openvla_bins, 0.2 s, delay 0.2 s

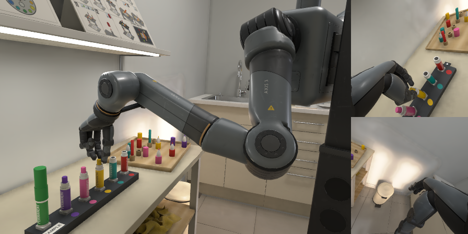R 442 -147 1301, -4 98 19, -70 -16 70, 96, tips 17 -13 122, 29 106 123, 6 107 125, -18 107 121. L -207 107 683, -4 99 16, 75 13 -64, 11, tips 19 -30 124, 25 -58 122, 6 -58 120, -13 -40 67. Base. Camera 358, 4 -98 -18

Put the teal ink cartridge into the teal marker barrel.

128 128 128 128 128 128 255 128 128 128 128 128 128 128 128 128 128 128 128 133 111 147 128 128 128 70 128 127 128 128 127 129 128 128 128 128 128 128 128 128 128
